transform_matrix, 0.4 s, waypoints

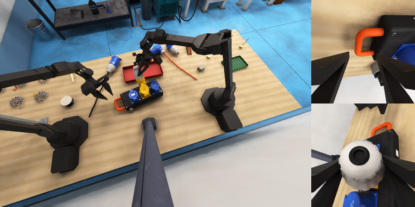R 272 6 160, -71 52 -47, 68 35 -64, 49. L 206 198 92, -46 -38 -80, 31 -92 26, 39. Camera -105 -12 642, 35 -8 -93, -22 -98 0
right matrix: 0.170 0.683 -0.711 0.272 0.782 0.346 0.519 0.006 0.600 -0.644 -0.475 0.160; gripper: 0.049
left matrix: 0.831 0.308 -0.463 0.206 0.128 -0.916 -0.380 0.198 -0.542 0.257 -0.800 0.092; gripper: 0.039

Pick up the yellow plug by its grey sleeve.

right matrix: -0.062 0.804 -0.592 0.240 0.713 0.451 0.538 -0.002 0.699 -0.388 -0.601 0.181; gripper: 0.039
left matrix: 0.836 0.301 -0.459 0.203 0.123 -0.918 -0.377 0.197 -0.535 0.258 -0.804 0.087
